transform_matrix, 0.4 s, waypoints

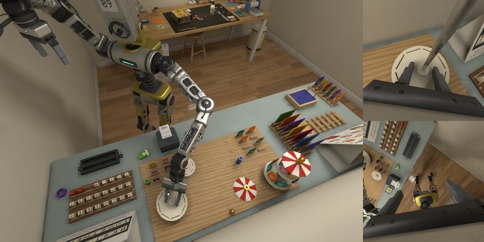R 398 -67 566, 0 0 -100, 0 -100 0, 110. L 591 505 76, 69 12 -71, 16 -99 0, 46. Base. Camera 682 620 921, -51 -27 -82, -44 90 -2
right matrix: 1.000 -0.001 0.002 0.398 -0.001 -1.000 0.003 -0.067 0.002 -0.003 -1.000 0.566; gripper: 0.110
left matrix: 0.704 0.163 0.691 0.591 0.115 -0.987 0.116 0.505 0.700 -0.002 -0.714 0.076; gripper: 0.046
base: 0.000 0.000 0.000

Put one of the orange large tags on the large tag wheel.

right matrix: 1.000 -0.001 0.002 0.398 -0.001 -1.000 0.002 -0.067 0.002 -0.002 -1.000 0.565
left matrix: 0.704 0.163 0.691 0.565 0.115 -0.987 0.116 0.501 0.700 -0.002 -0.714 0.099
